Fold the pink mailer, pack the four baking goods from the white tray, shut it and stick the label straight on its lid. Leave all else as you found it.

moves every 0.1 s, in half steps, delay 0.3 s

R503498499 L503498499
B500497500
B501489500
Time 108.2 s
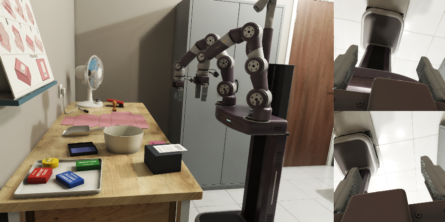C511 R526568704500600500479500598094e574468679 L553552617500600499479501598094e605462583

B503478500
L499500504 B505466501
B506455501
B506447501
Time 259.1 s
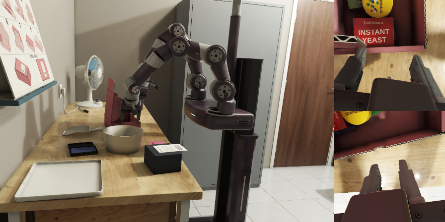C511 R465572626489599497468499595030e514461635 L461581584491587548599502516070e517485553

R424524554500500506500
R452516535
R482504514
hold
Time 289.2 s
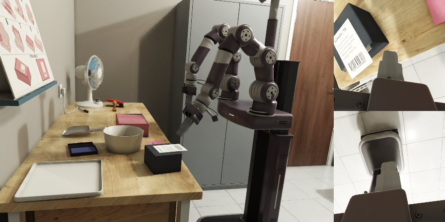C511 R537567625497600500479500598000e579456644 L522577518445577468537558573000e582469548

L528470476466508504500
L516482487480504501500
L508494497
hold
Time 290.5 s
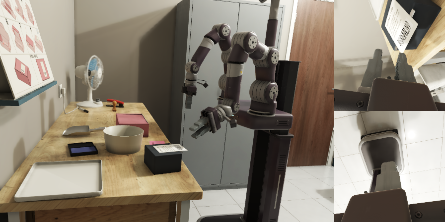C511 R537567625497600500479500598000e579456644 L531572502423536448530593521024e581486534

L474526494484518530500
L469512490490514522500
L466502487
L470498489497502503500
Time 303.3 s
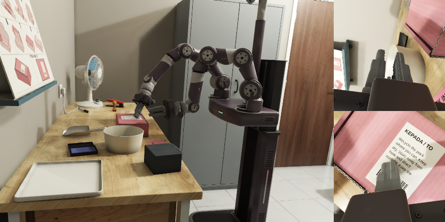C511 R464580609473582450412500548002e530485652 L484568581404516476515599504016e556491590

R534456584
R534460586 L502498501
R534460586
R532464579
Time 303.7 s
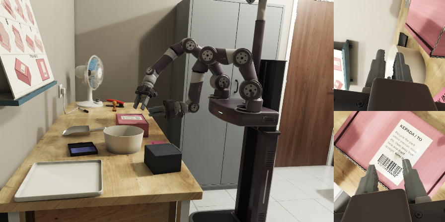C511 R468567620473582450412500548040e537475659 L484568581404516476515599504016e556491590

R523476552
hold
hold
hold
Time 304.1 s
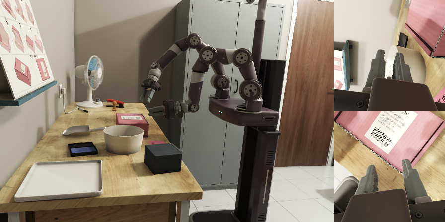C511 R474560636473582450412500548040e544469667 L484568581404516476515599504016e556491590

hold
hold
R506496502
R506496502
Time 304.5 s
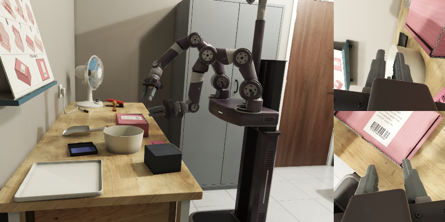C511 R475560637473583451412500548040e544469667 L484568581404516476515599504016e556491590

Re496494500 Le502500501
R503498499
hold
hold
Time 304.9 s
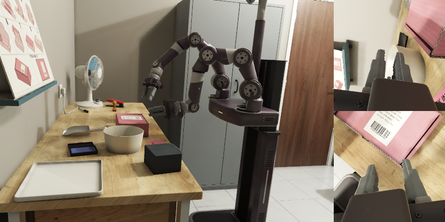C511 R475559638473583451412500548040e544468667 L484568581404516476515599504016e556491590

hold
hold
hold
hold
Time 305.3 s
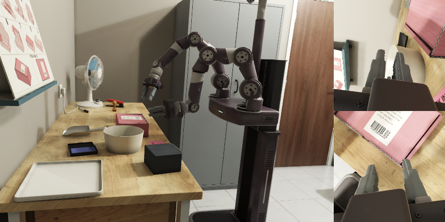C511 R475559638473583451412500548040e544468667 L484568581404516476515599504016e556491590

hold
hold
hold
hold
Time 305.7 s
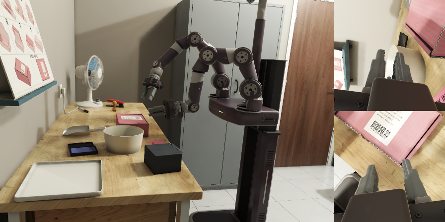C511 R475559638473583451412500548040e544468667 L484568581404516476515599504016e557491590

hold
hold
hold
hold
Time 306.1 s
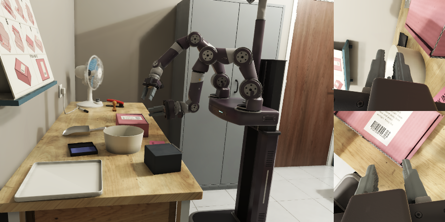C511 R475559638473583451412500548040e544468667 L484568581404516476515599504016e556491590

done
